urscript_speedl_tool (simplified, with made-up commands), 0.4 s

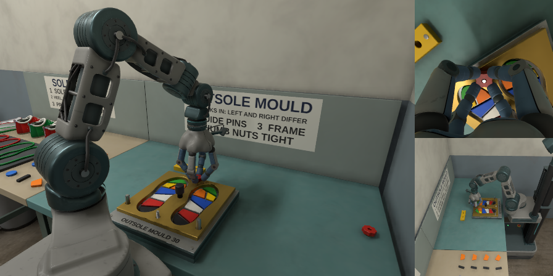R -31 388 716, -1 100 0, -27 0 -96, 24, tips 0 -21 155, 22 0 156, 0 22 156, -21 0 156. Base. Camera 450, 0 34 94, 100 0 0

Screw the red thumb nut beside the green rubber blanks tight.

speedl(in_tool([0.000, 0.000, 0.000, 0.00, 0.00, 0.11]), a=5)
rq_move(237)
set_thumb([0.000, -0.029, 0.013])
set_index([0.051, 0.000, 0.025])
set_middle([0.000, 0.053, 0.027])
set_ring([-0.051, 0.000, 0.026])
set_base([0.000, 0.000, 0.000])
